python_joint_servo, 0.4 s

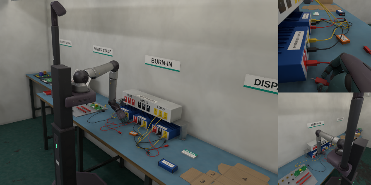R joints -8 81 4 97 86 -53 46, 492 -81 17, 53 -22 -82, -37 -93 0, 5, tips 16 33 123, 16 62 124, 6 44 74, -10 40 65, -22 39 59. Torso joints 856. Base. Camera -727 -1516 887, 65 70 -29, 74 -67 5
arm.servo_j([-0.138, 1.407, 0.068, 1.695, 1.494, -0.919, 0.794])
arm.gripper.move(0.005)
arm.move_thumb(0.016, 0.033, 0.123)
arm.move_index(0.016, 0.062, 0.124)
arm.move_middle(0.006, 0.044, 0.074)
arm.move_ring(-0.010, 0.040, 0.065)
arm.move_little(-0.022, 0.039, 0.059)
torso.move(0.856)
base.move(0.000, 0.000, 0.000)

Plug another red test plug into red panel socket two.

arm.servo_j([-0.138, 1.418, 0.067, 1.686, 1.491, -0.918, 0.796])
arm.gripper.move(0.012)
arm.move_thumb(0.015, 0.030, 0.124)
arm.move_index(0.015, 0.064, 0.125)
arm.move_ring(-0.010, 0.040, 0.066)
arm.move_little(-0.021, 0.039, 0.060)
